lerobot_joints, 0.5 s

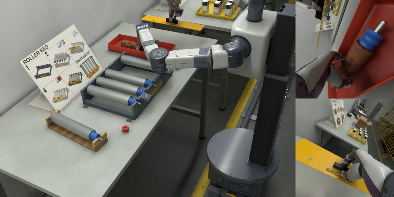R joints 121 20 -117 88 -89 103 -31, 595 -167 144, 21 1 -98, 6 -100 0, 9, tips 15 34 124, 24 58 125, 7 58 125, -10 43 56, -22 41 51. L joints 82 26 -81 74 86 -47 -50, 707 40 28, 50 4 -87, -8 100 0, 61, tips 15 -9 124, 24 -85 126, 6 -85 126, -10 -40 66, -21 -39 59. Torso joints 569. Base. Camera -339 1569 1032, 44 -66 -60, -85 -52 -5
{"right_j1.pos": 121.2, "right_j2.pos": 19.7, "right_j3.pos": -116.8, "right_j4.pos": 88.3, "right_j5.pos": -89.3, "right_j6.pos": 102.9, "right_j7.pos": -31.3, "right_grip.pos": 10, "right_thumb_x.pos": 14.7, "right_thumb_y.pos": 33.9, "right_thumb_z.pos": 124.2, "right_index_x.pos": 23.8, "right_index_y.pos": 57.9, "right_index_z.pos": 125.2, "right_middle_x.pos": 6.5, "right_middle_y.pos": 58.2, "right_middle_z.pos": 125.3, "right_ring_x.pos": -10.0, "right_ring_y.pos": 43.0, "right_ring_z.pos": 56.2, "right_little_x.pos": -21.8, "right_little_y.pos": 41.5, "right_little_z.pos": 51.1, "left_j1.pos": 82.2, "left_j2.pos": 26.0, "left_j3.pos": -81.1, "left_j4.pos": 73.7, "left_j5.pos": 86.4, "left_j6.pos": -47.3, "left_j7.pos": -50.2, "left_grip.pos": 63, "left_thumb_x.pos": 15.1, "left_thumb_y.pos": -8.9, "left_thumb_z.pos": 124.4, "left_index_x.pos": 23.8, "left_index_y.pos": -84.7, "left_index_z.pos": 125.8, "left_middle_x.pos": 6.0, "left_middle_y.pos": -84.9, "left_middle_z.pos": 125.6, "left_ring_x.pos": -9.9, "left_ring_y.pos": -40.0, "left_ring_z.pos": 66.0, "left_little_x.pos": -21.1, "left_little_y.pos": -38.9, "left_little_z.pos": 59.3, "t1.pos": 569.1, "forward.pos": 0.0, "left.pos": 0.0, "turn_left.pos": 0.0}

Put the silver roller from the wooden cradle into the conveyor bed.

{"right_j1.pos": 121.3, "right_j2.pos": 19.8, "right_j3.pos": -116.8, "right_j4.pos": 88.4, "right_j5.pos": -89.3, "right_j6.pos": 103.0, "right_j7.pos": -31.3, "right_grip.pos": 0, "right_thumb_x.pos": 16.8, "right_thumb_y.pos": 48.9, "right_thumb_z.pos": 119.3, "right_index_x.pos": 22.7, "right_index_y.pos": 50.5, "right_index_z.pos": 122.5, "right_middle_x.pos": 5.8, "right_middle_y.pos": 50.4, "right_middle_z.pos": 121.5, "right_ring_x.pos": -10.2, "right_ring_y.pos": 42.9, "right_ring_z.pos": 55.9, "right_little_x.pos": -21.4, "right_little_y.pos": 41.5, "right_little_z.pos": 51.0, "left_j1.pos": 85.6, "left_j2.pos": 26.0, "left_j3.pos": -79.1, "left_j4.pos": 74.0, "left_j5.pos": 87.8, "left_j6.pos": -51.5, "left_j7.pos": -49.3, "left_grip.pos": 63, "left_thumb_x.pos": 15.3, "left_thumb_y.pos": -8.3, "left_thumb_z.pos": 124.2, "left_index_x.pos": 23.9, "left_index_y.pos": -84.5, "left_index_z.pos": 125.8, "left_middle_x.pos": 5.8, "left_middle_y.pos": -84.3, "left_middle_z.pos": 125.6, "left_ring_x.pos": -9.9, "left_ring_y.pos": -40.0, "left_ring_z.pos": 66.1, "left_little_x.pos": -20.8, "left_little_y.pos": -38.6, "left_little_z.pos": 59.2, "t1.pos": 569.3, "forward.pos": 0.0, "left.pos": 0.0, "turn_left.pos": 0.0}
